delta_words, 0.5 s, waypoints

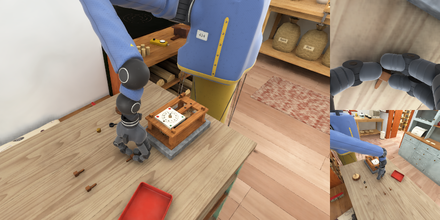R -98 681 513, 0 100 0, 94 0 -34, 3, tips 0 -16 158, 15 4 158, -15 16 160. Base. Camera 687, 2 65 76, 100 -4 0

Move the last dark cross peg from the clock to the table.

R right 2 up 53 away 3 open 20t500492500i500518502m500506500
